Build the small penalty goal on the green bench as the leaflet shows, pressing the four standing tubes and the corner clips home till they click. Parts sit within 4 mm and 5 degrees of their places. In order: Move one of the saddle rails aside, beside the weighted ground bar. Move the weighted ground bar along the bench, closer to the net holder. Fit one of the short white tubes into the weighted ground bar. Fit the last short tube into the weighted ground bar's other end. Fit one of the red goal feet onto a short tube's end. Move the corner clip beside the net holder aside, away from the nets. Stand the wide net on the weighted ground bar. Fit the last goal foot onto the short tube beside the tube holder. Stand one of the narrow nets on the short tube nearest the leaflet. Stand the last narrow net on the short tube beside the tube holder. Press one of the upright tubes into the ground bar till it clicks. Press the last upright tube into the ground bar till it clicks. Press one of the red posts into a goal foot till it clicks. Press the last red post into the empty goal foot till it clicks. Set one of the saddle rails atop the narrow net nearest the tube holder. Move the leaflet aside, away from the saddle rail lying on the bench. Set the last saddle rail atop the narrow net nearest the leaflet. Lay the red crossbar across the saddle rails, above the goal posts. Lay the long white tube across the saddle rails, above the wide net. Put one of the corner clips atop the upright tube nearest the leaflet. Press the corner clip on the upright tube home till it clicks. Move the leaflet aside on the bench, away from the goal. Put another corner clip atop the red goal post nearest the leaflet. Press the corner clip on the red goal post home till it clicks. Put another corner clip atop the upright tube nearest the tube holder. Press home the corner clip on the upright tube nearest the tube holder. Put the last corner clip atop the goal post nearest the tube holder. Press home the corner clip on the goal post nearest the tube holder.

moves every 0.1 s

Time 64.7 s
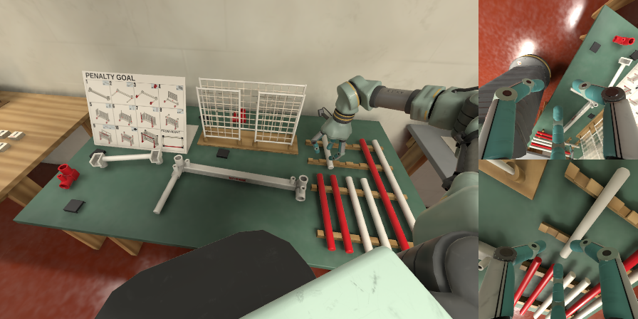C548 R585633382500600500599500485045t500469646i526515647m474515647e614553320 L389557288501600500425500566052t500534647i529483647m471483647e363526229 E478548

R539496543501499500500
R528494536
R515495522
hold
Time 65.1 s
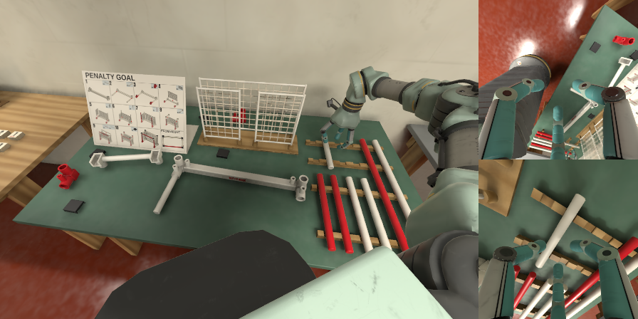C548 R595632393500600500599500486045t500469646i526515647m474515647e607554325 L389557288500600500425500566052t500534647i529483647m471483647e363526229 E478548

hold
hold
hold
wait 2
R499498499
